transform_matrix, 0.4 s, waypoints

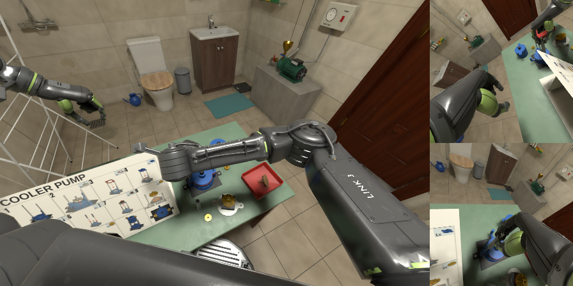R 365 180 207, 6 20 -98, 100 -7 5, 6, tips 15 34 124, 24 56 125, 6 56 125, -10 43 56, -22 42 51. L 385 481 338, 0 0 -100, -72 70 -1, 17, tips 15 -24 124, 15 -70 125, 7 -43 74, -10 -41 67, -21 -39 60. Base. Head 11 50. Camera 98 19 662, 63 12 -77, 19 -98 0
right matrix: 0.063 0.996 0.064 0.365 0.977 -0.075 0.199 0.180 0.203 0.050 -0.978 0.207; gripper: 0.006; thumb: 0.015 0.034 0.124; index: 0.024 0.056 0.125; middle: 0.006 0.056 0.125; ring: -0.010 0.043 0.056; little: -0.022 0.042 0.051
left matrix: -0.696 -0.718 0.004 0.385 -0.719 0.696 -0.004 0.481 0.000 -0.006 -1.000 0.338; gripper: 0.017; thumb: 0.015 -0.024 0.124; index: 0.015 -0.070 0.125; middle: 0.007 -0.043 0.074; ring: -0.010 -0.041 0.067; little: -0.021 -0.039 0.060
base: 0.000 0.000 0.000
head: 0.196 0.873

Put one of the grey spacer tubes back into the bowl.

right matrix: 0.058 0.995 0.076 0.365 0.940 -0.080 0.332 0.180 0.337 0.052 -0.940 0.147; gripper: 0.000; thumb: 0.017 0.045 0.121; index: 0.022 0.048 0.122; middle: 0.006 0.050 0.123; ring: -0.010 0.044 0.055; little: -0.021 0.042 0.051
left matrix: -0.696 -0.718 0.004 0.384 -0.718 0.696 -0.004 0.481 0.001 -0.006 -1.000 0.337; gripper: 0.018; little: -0.022 -0.039 0.059
head: 0.194 0.873
